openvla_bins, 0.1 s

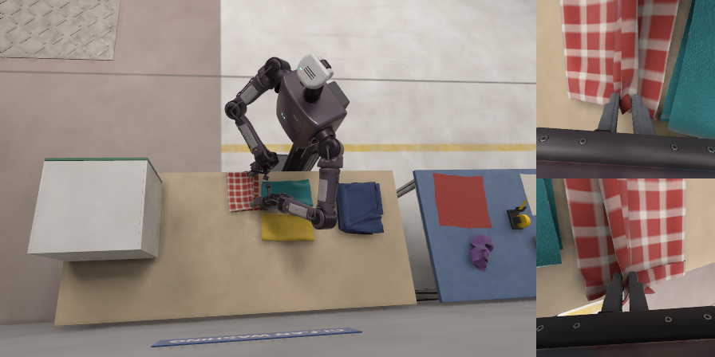R -99 -20 1941, -57 41 71, -81 -15 -57, 8. L -79 148 1885, -59 18 79, 81 15 57, 16. Base. Camera 2686, 10 -33 -94

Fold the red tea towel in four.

128 128 128 128 128 128 47 128 128 128 128 128 128 45 128 128 128
